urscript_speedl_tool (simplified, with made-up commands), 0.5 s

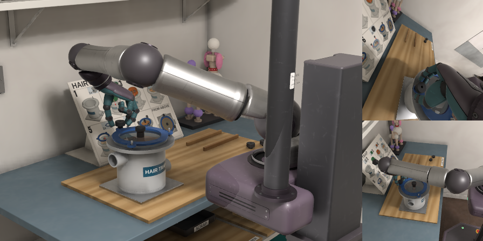R -183 487 1574, -1 100 -1, 88 1 47, 35, tips 16 22 124, 24 72 126, 6 72 125, -10 41 58, -22 41 52. Base. Camera 685, 0 29 96, 100 0 0

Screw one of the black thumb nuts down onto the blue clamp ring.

speedl(in_tool([0.002, 0.000, 0.001, 0.01, -0.02, -1.98]), a=5)
rq_move(159)
set_thumb([0.000, 0.000, 0.000])
set_index([0.000, 0.000, 0.000])
set_middle([0.000, -0.004, 0.000])
set_ring([0.000, 0.001, 0.011])
set_little([0.000, -0.002, 0.009])
set_base([0.000, 0.000, 0.000])
